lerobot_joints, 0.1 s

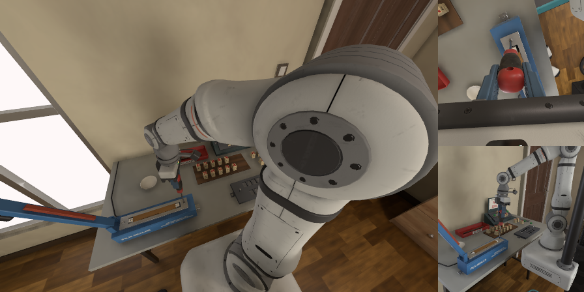R joints -30 -4 128 0 55 136, 354 168 257, 0 1 -100, -96 29 0, 31. Torso joints 486. Base. Camera 2 123 724, 70 -24 -67, -33 -94 0
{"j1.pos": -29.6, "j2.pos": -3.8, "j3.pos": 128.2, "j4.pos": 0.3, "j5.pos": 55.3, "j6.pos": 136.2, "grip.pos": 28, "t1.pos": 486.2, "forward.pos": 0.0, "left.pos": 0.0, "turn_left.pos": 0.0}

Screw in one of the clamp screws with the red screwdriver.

{"j1.pos": -29.6, "j2.pos": -3.8, "j3.pos": 128.4, "j4.pos": 0.2, "j5.pos": 54.9, "j6.pos": 137.4, "grip.pos": 0, "t1.pos": 486.1, "forward.pos": 0.2, "left.pos": 0.0, "turn_left.pos": 0.0}
